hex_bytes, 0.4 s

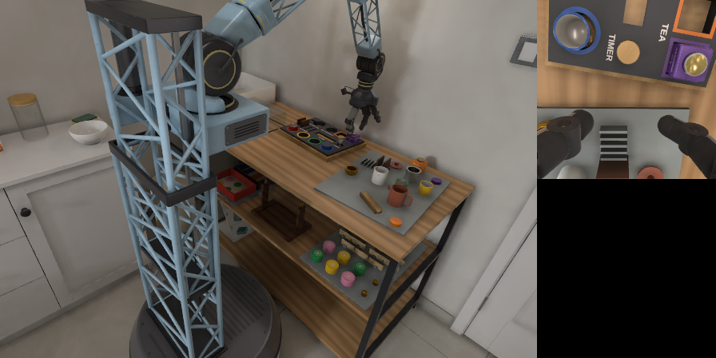R 406 580 1296, 1 100 1, 72 -1 70, 63, tips 0 -45 176, 30 124 157, 0 42 178, -30 125 157. Base. Camera 1499, 3 55 83, 100 -5 0

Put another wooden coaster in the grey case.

2D577188D7FC80C7A0955800800800800800800800800800800800800800800800
